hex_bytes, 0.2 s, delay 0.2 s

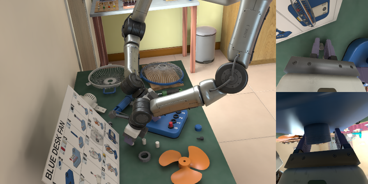R 28 757 967, 65 71 -29, 41 0 91, 70. L -99 782 840, -35 92 17, 44 0 90, 17. Base. Camera 812, -5 55 83, 100 9 0

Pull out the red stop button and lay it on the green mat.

80080080080080080042380A8137957F37FF820B1D800800800
